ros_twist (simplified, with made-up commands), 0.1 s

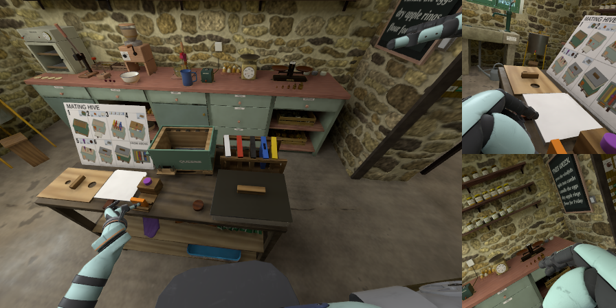R 338 -310 1523, 78 52 -35, 56 -83 3, 81, tips 13 -10 103, 18 89 104, 3 90 105. L 421 370 983, 80 -20 -56, -23 -97 1, 54, tips 13 6 104, 13 -84 105, 5 -36 62. Base. Head -6 45. Camera 73 -10 1566, 70 -8 -71, -11 -99 0

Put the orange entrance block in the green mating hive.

right_twist: {linear: {x: 0.000, y: 0.000, z: 0.000}, angular: {x: 0.00, y: 0.00, z: 0.00}}
right_gripper: {position: 0.081}
right_thumb: {thumb_x: 0.000, thumb_y: 0.000, thumb_z: 0.000}
right_index: {index_x: 0.000, index_y: 0.000, index_z: 0.000}
right_middle: {middle_x: 0.000, middle_y: 0.000, middle_z: 0.000}
left_twist: {linear: {x: -0.001, y: 0.005, z: -0.015}, angular: {x: 0.00, y: 0.00, z: 0.00}}
left_gripper: {position: 0.054}
left_thumb: {thumb_x: 0.000, thumb_y: 0.000, thumb_z: 0.000}
left_index: {index_x: 0.000, index_y: 0.000, index_z: 0.000}
left_middle: {middle_x: 0.000, middle_y: 0.000, middle_z: 0.000}
cmd_vel: {linear: {x: 0.000, y: 0.000}, angular: {z: 0.00}}
head: {pan: 0.00, tilt: 0.00}
